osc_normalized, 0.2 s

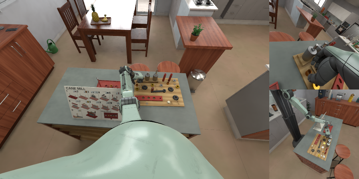R 758 117 68, 0 0 -100, 63 -78 0, 34, tips 20 29 149, 31 82 150, 8 83 150, -14 48 80. Base. Head 11 56. Camera 100 14 921, 55 11 -83, 19 -98 0

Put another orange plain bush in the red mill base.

[-0.005, -0.007, -0.075, 0.000, 0.000, 0.000, 0.40, 0.000, 0.000, 0.000, 0.000, 0.000, 0.000, 0.000, 0.000, 0.000, 0.000, 0.000, 0.000, 0.000, 0.000, 0.000, 0.000, 0.000]
